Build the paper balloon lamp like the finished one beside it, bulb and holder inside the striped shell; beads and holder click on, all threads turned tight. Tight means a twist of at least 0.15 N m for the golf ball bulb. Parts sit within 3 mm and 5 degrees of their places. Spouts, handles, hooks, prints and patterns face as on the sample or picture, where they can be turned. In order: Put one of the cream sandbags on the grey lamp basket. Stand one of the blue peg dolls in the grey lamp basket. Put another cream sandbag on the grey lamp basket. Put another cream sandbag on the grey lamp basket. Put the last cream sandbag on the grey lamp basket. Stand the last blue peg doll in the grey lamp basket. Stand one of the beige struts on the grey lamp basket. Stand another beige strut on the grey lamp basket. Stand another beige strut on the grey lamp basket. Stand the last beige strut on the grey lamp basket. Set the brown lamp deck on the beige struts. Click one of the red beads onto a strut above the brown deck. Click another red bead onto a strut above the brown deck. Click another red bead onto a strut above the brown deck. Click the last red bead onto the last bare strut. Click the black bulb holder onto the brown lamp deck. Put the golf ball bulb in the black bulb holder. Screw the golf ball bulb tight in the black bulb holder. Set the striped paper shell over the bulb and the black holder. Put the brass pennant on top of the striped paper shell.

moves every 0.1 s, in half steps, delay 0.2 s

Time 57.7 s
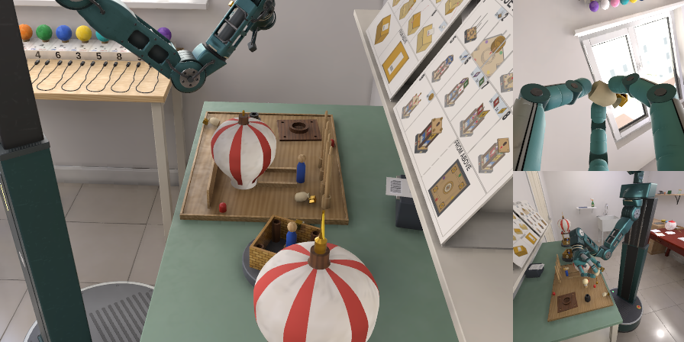C533 R491627659460526588432427490023t500482651i519511652m482511652e456645591

Rt500501499i488497495m511497495 B490500482
R498498496i488497495m511497495 B482500468
R496496492i488497495m511497495 B476501455
R496496492i488497495m511498496 B470502444
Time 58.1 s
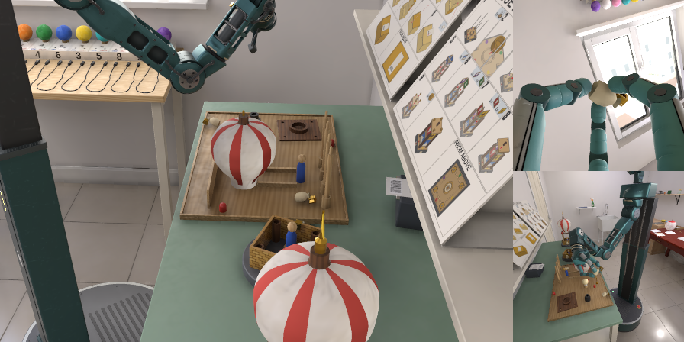C533 R493628654463526589432427493024t500482651i519511652m482510652e454645585

R498498494502502500500i488497495m511498496 B466502436
Ri488497495m511498496 B462502431
Rt500501500i488497495m511498496 B460503427
Ri488497495m511498496 B459503425
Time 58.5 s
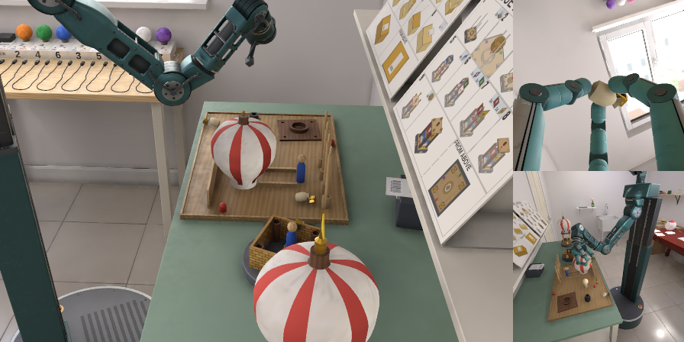C533 R495628626480525595432427505024t500482651i519511652m482510651e445645564

Ri488497495m511498496 B460503427
Ri488497495m511498496 B462503431
R501500502i488497495m511498496 B465502437
Ri488497495m511498496 B469502446
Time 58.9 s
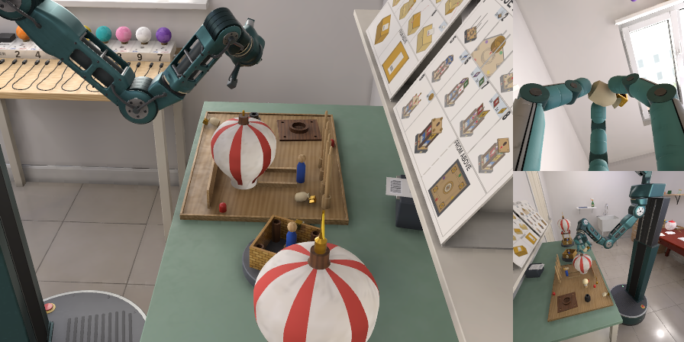C533 R491627591502525597434427520024t500482651i519511652m482511652e428645542

Ri488497495m511498496 B475501455
Ri488497495m511498496 B481501466
R505502504i488497495m511498496 B488501479
R505502504i488497495m511498496 B496501490
